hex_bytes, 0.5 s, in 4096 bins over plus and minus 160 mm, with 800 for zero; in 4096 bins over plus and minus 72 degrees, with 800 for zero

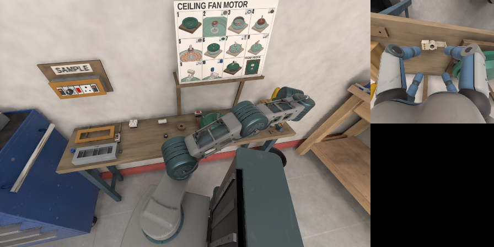R 391 602 557, -11 94 32, -88 -25 41, 80, tips 0 -49 158, 50 0 157, 0 50 158, -50 0 157. Base. Head -78 48. Camera 701, 0 74 67, 100 0 0

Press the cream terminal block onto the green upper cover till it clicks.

8137C58B58148137FCCFD80092A7A765680077280064E7659AC8007727FB800801800800
